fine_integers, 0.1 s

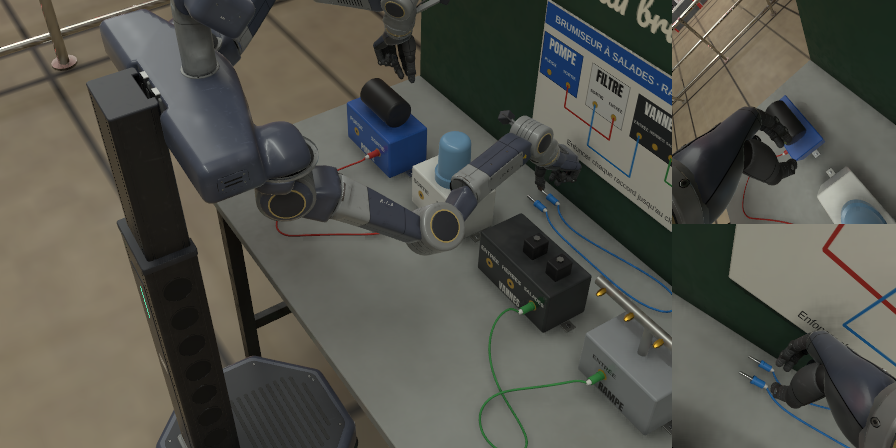R 722 -185 92, -1 11 -99, 100 8 0, 24, tips 15 27 124, 24 66 126, 7 66 125, -10 40 66, -21 39 60. L 530 104 283, 8 -27 -96, -13 -96 26, 25, tips 15 -27 124, 23 -66 125, 6 -66 125, -10 -40 66, -21 -39 59. Base. Camera -339 -1294 1393, 31 65 -69, 88 -47 -5
72193,-18468,9199,-20797,-22445,-1160,2410,1544,2710,12445,2369,6605,12561,650,6635,12536,-963,3989,6575,-2113,3946,5968,53004,10357,28339,28619,-1770,1379,2459,1520,-2668,12416,2336,-6623,12542,628,-6633,12529,-979,-4031,6619,-2103,-3930,5946,0,0,0

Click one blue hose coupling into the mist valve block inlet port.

72114,-18435,8308,-20817,-22426,-1164,2413,1540,2719,12445,2360,6688,12579,649,6703,12538,-973,4043,6565,-2095,3947,5974,53013,10355,28332,28624,-1771,1390,2445,1498,-2651,12403,2338,-6617,12543,626,-6627,12532,-999,-3983,6608,-2160,-3930,5902,-6,-3,0
